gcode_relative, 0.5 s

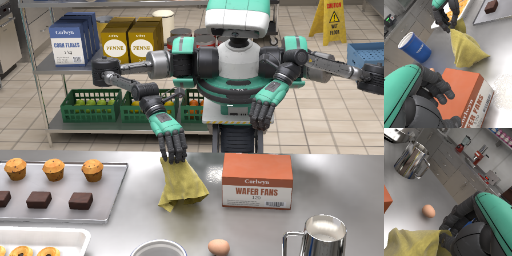R 608 -167 171, 31 20 -93, 76 53 37, 0, tips 15 43 123, 21 56 125, 4 54 124, -13 51 122, -28 52 109. L 448 67 197, 9 -10 -99, -73 67 -14, 26, tips 15 -26 124, 21 -67 125, 4 -68 125, -13 -68 122, -27 -70 109. Camera 1702 -12 872, -87 -9 -48, -8 100 -4

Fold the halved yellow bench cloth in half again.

T1 G91 G1 X-6.7 Y-15.5 Z42.2 A1.1 B-1.7 C-6.5 S0.0
T2 G91 G1 X0.5 Y-0.1 Z-0.1 A0.0 B0.0 C0.0 S25.9
